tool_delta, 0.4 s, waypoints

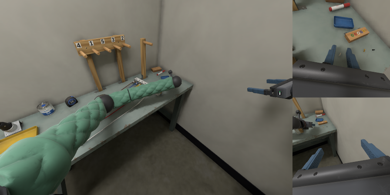R 587 313 455, -17 46 87, 93 -22 30, 110. L 203 533 816, -1 59 81, 100 0 1, 30. Camera 577, 0 65 76, 100 1 0

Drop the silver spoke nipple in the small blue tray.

R500500500500500500500 L486499505502500499500
